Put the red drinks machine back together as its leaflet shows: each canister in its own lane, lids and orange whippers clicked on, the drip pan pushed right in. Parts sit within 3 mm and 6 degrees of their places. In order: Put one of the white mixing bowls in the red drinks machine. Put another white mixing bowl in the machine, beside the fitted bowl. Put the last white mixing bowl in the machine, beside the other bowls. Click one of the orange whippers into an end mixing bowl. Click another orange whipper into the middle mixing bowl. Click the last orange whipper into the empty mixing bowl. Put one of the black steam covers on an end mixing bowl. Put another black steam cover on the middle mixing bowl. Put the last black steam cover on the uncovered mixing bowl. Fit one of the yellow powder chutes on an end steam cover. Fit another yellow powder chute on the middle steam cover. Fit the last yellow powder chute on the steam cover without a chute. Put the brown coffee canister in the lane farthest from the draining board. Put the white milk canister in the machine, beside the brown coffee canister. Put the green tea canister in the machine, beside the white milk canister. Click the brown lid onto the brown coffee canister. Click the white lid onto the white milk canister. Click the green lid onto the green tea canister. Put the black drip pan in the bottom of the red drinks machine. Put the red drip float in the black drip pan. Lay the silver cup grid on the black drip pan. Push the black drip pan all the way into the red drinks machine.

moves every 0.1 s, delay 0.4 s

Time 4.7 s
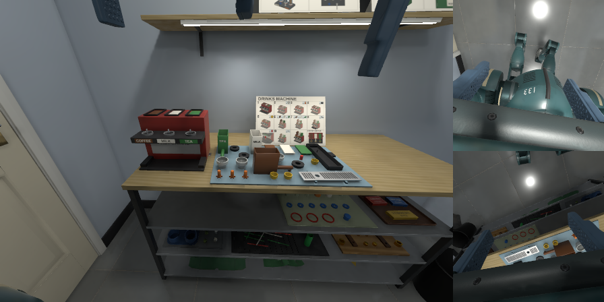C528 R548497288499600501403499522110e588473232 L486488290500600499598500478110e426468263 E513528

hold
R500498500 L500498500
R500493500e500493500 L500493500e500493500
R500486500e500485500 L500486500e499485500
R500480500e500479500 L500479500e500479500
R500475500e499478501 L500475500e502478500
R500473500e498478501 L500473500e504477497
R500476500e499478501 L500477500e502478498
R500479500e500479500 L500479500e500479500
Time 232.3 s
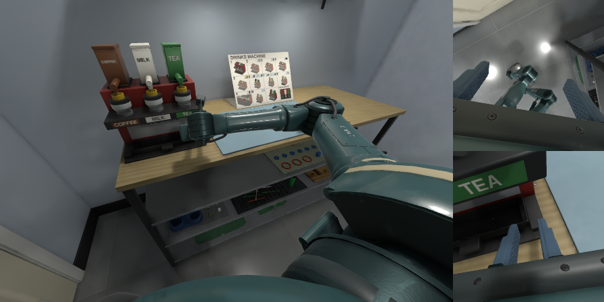C538 R475571377479556580596499526028e564539338 L371545236501600500528500596110e378522168 E466538

R546495532502505500500
R546495532501505500500
R546495532502505500500
R546495532502506501500
R546496531502506501500
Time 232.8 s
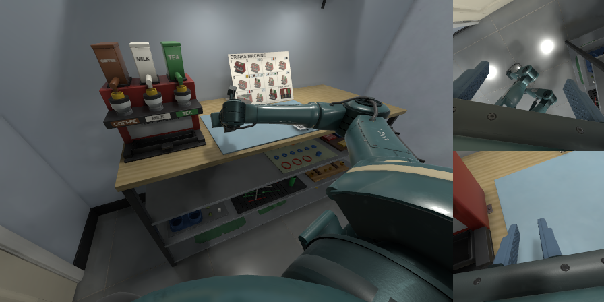C538 R500568394486553583599499517028e582538330 L371544236501600500528500596110e378521169 E466538

R546496531502505500500e514497490
R546495532502505500500e511496491
R546495532502505500500
R545496531502505500500
R546495531502505500500
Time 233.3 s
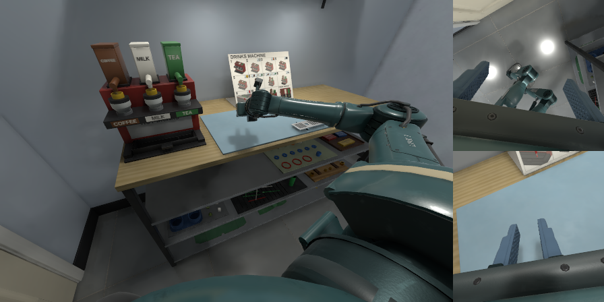C538 R524565411494551586600499507028e592538323 L371544236501600500528500596110e378521169 E466538

R546495531502505500500
R546495531502506500500
R545496530502506500500
R544496530502505500500
R543497530502505500500
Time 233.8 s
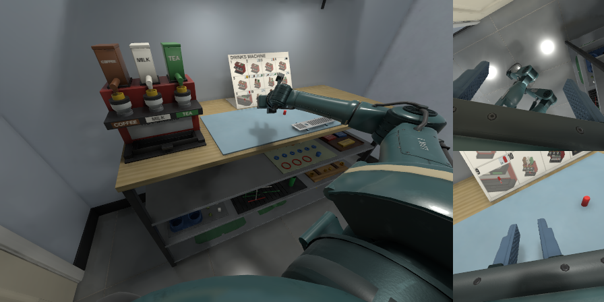C538 R549563428502548588600499498028e594538321 L371545236501600500528500596110e378522168 E466538

R535505524502504500500e490500509
R523514516e493499506
R511511508501501500500e495501503
hold
hold
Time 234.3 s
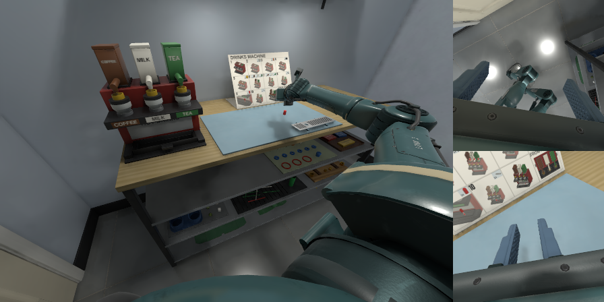C538 R572562444511545589599500488028e590538324 L371545236501600500528500596110e378522168 E466538

hold
R502514502501500501500
R503526503502500502500
R503528503
R500522501
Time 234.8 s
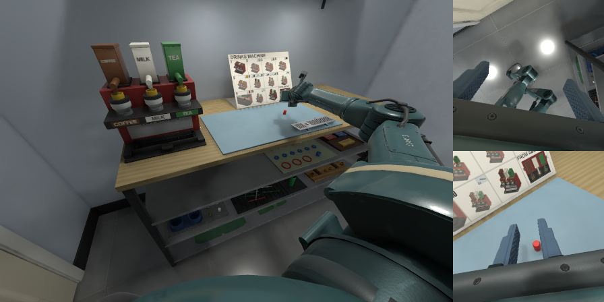C538 R577565447512544589599500487028e589538325 L371544236501600500528500596110e378521169 E466538

R500519500
R500519499
R500512500
hold
hold
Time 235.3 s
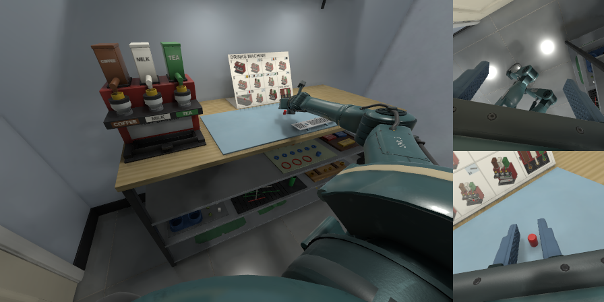C538 R578576448511543590599502487028e588542326 L371544236501600500528500596110e378521169 E466538

R500500500500500500472
R500500500
hold
hold
R500498500
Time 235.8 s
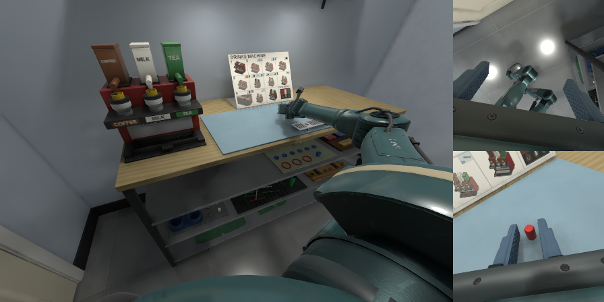C538 R578580448511543590599502487027e587543326 L371544236501600500528500596110e378521169 E466538

R500490500
R500481500
R500477500
R500478500
R500486500
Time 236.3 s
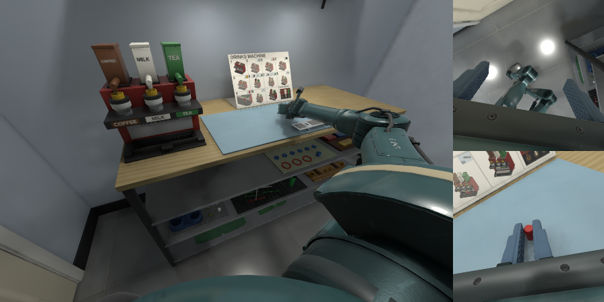C538 R578580448511543590599502487014e587542326 L371544236501600500528500596110e378521169 E466538

hold
hold
hold
hold
R483500485500498500500
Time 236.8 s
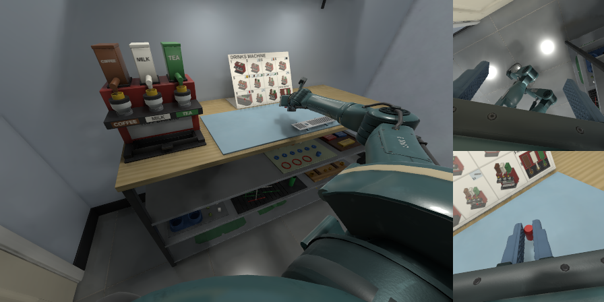C538 R578570448511543590599502487014e588540326 L371544236501600500528500596110e378521169 E466538

R466499469500496500500
R459498461500495500500
R459499463499495500500
R459500463499495500500
R459499463499495500500
R459499463499495499500
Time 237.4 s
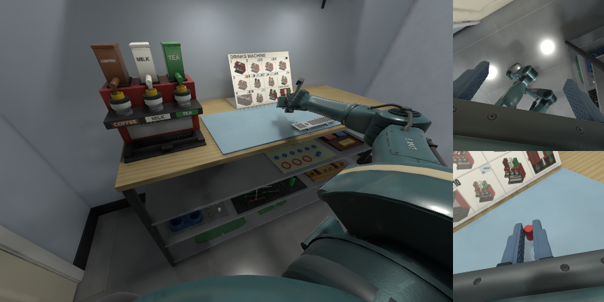C538 R569570440508542590600502490014e595540320 L371544236501600500528500596110e378521169 E466538

R457499463499495499500
R457499465499495500500e499498502
R455499466499495500500e495498506
R454499467499494499500e492499509
R453499469499494499500e488501512
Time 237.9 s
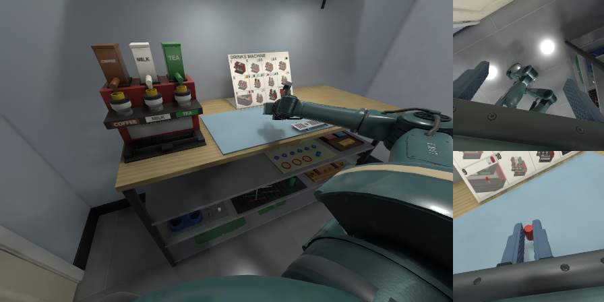C538 R547569420500544590600500500014e599539317 L371544236501600500528500596110e378521169 E466538

R452499471499495500500e484501515
R451499472499495500500
R450499474499495499500
R449499476499494499500
R449499479499494500500
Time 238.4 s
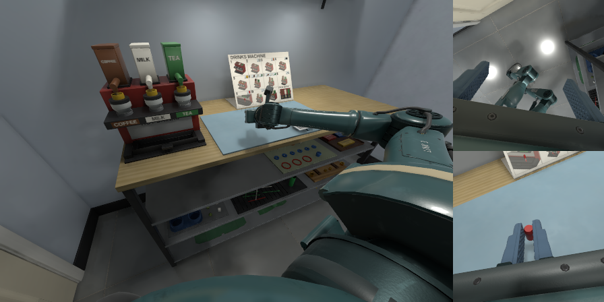C538 R523569402492545589600500509014e594539322 L371544236501600500528500596110e378521169 E466538

R447499480500494500500e462500521
R447499483500495500500
R447498484499495499500
R447499484499494499500
R446499484499494500500
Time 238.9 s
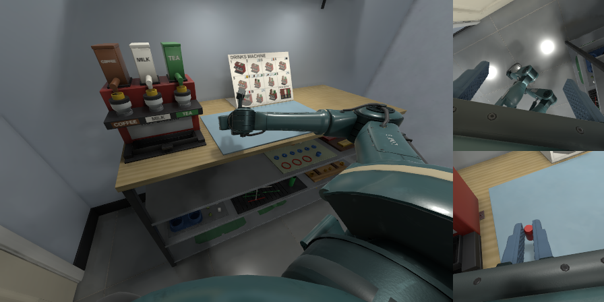C538 R496569390484547587598499519014e577540332 L371545236501600500528500596110e378522169 E466538

R446499485499495500500
R448500485500495500500e455498506
R457506487500495500500
R469511491500496500500
R483511495
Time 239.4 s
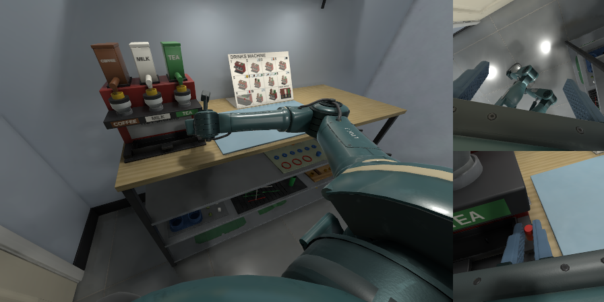C538 R468567381476548584596499529014e553541340 L371544236501600500528500596110e378521169 E466538

hold
hold
hold
R498502506500501500500
R495504512
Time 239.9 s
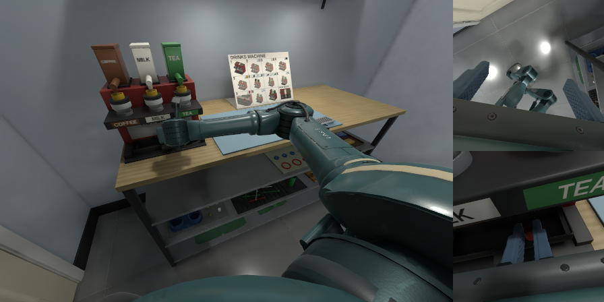C538 R451571376471548583594498534014e541543341 L371545236501600500528500596110e378522168 E466538

R494505515500501500500
R495505514501501501500
R496505510501501501500
R498506505
R499505502
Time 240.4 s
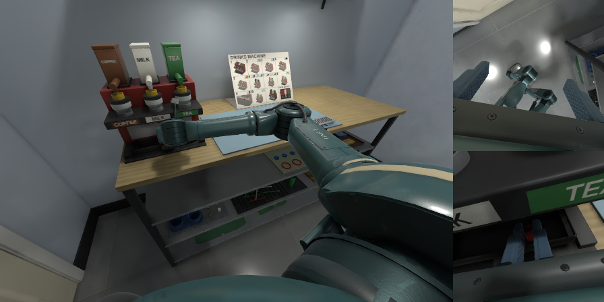C538 R449573379472548583594498533014e539544340 L371545236501600500528500596110e378522169 E466538

R500505501
R500506500
R500506499
R500507499
R500508500
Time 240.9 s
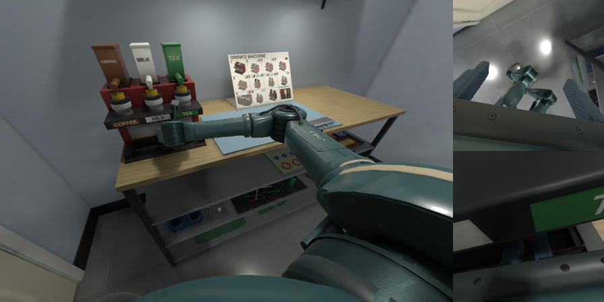C538 R448575383472547584595499532014e538545340 L371545236501600500528500596110e378522169 E466538

R499510501
R499509500
R499507500
hold
hold
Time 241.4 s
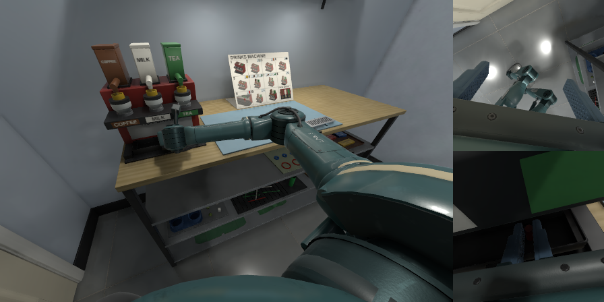C538 R448579383472548584595499532014e538547340 L371545236501600500528500596110e378522169 E466538

R500501501
R500496501
R500491501
R500486500
R500486500
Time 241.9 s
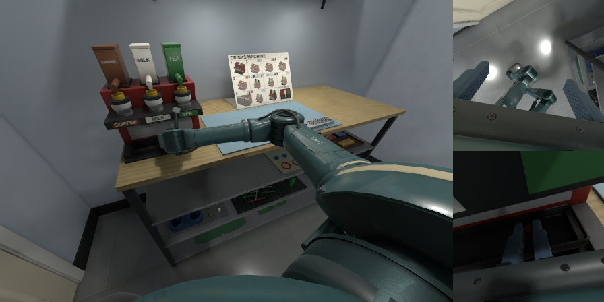C538 R448580383472546584595499532014e538548340 L371545236501600500528500596110e378522169 E466538

R500488499
R503491494e502491501
R505494488e505493501
R507496484
R507499483
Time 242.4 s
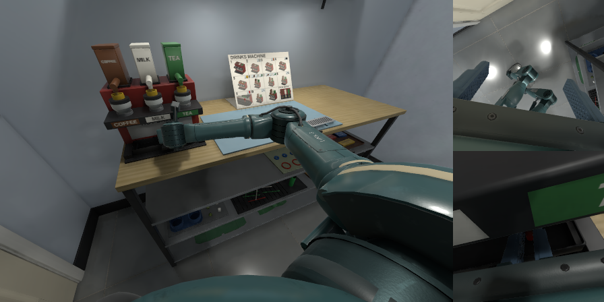C538 R448575383472547584595499532014e538545340 L371545236501600500528500596110e378522169 E466538

R505500489
hold
R500500500
hold
hold
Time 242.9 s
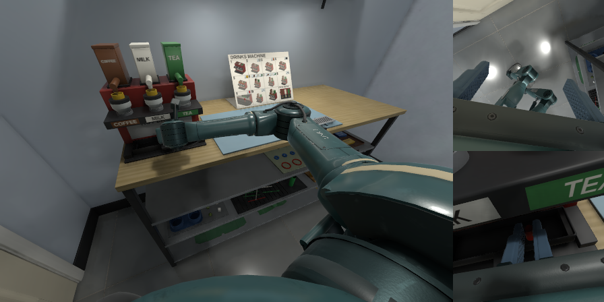C538 R451572376472547584595499532014e541543341 L371544236501600500528500596110e378521169 E466538

hold
R497501506500501500500
R494503512
R493504515
R495503515501501500500
R496503511
R497504506
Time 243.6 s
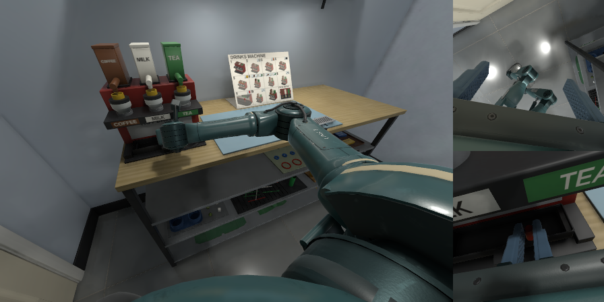C538 R450572378473547584595499531014e539544341 L371544236501600500528500596110e378521169 E466538

R499505503
R500506501
R500506500
R500506500
R500507500
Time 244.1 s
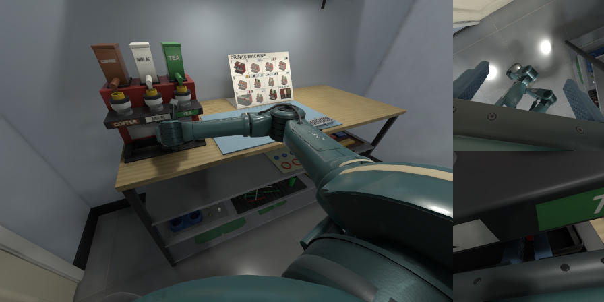C538 R448574383474547584595498530014e537545340 L371544236501600500528500596110e378521169 E466538

R500508500
R499512500
R499510501
R499506501
hold
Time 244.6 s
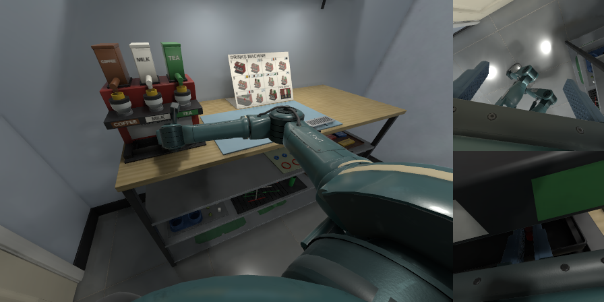C538 R448577383474547585595499530014e537546340 L371544236501600500528500596110e378521169 E466538

R499505501499500499500
hold
hold
R500503501
R500500501499500500511
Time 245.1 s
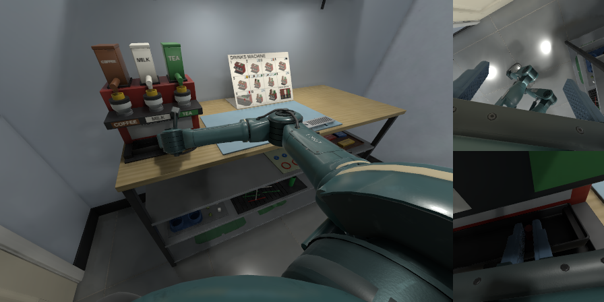C538 R448580383474546585595498530014e536548340 L371544236501600500528500596110e378522169 E466538

hold
hold
hold
R500498500
R501494498
R502490495
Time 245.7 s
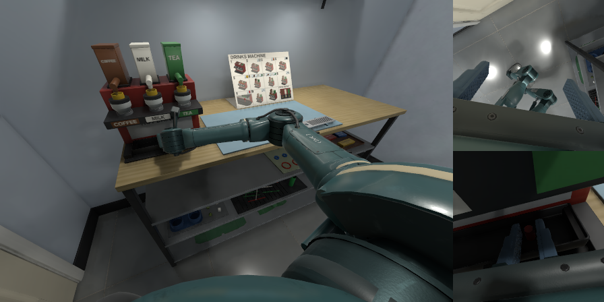C538 R448580383474547585595498530025e537547340 L371544236501600500528500596110e378521169 E466538

R505487487
R509486479
R511486473e507492501
R511488474e506491501
R507493483
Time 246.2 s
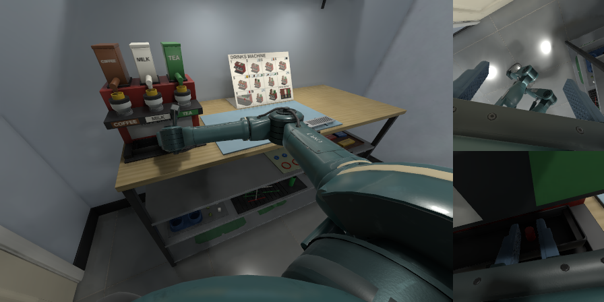C538 R448577382474547585595498530025e538546340 L371544236501600500528500596110e378521169 E466538

hold
hold
hold
hold
R500500500
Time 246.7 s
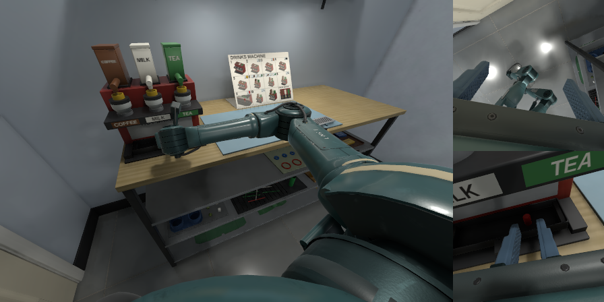C538 R453571371474547585595498530025e540543341 L371545236501600500528500596110e378522169 E466538

R513499504500504500540
R536498512500511500540
R554497518500517500540
R560497520501519500500e531487499
R560497520501520500500e529484498
R559496519501520500500e527484497
R560497519500520500500e528490496
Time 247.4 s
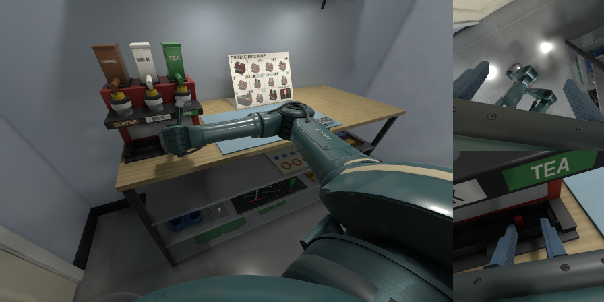C538 R463571374483547587598498520044e547543340 L371545236501600500528500596110e378522169 E466538

R560497518500519500500e529493492
R560497518500519499500
R558496518501519499500
R559497518501520500500
R559497517501519500500
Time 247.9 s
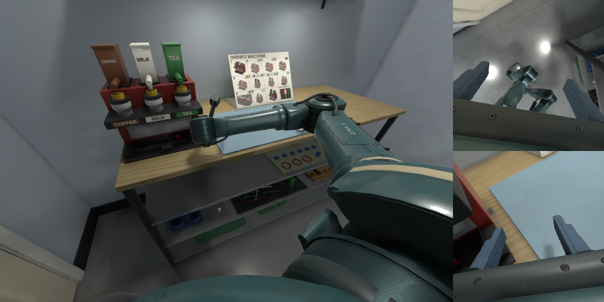C538 R494569384514546588599498485071e563537338 L371545236501600500528500596110e378522169 E466538

R558497516501519500500
R559497516501519499500
R559497516501519500500e517498492
R558497516501519500500e514497493
R558496516501519500500e511499493
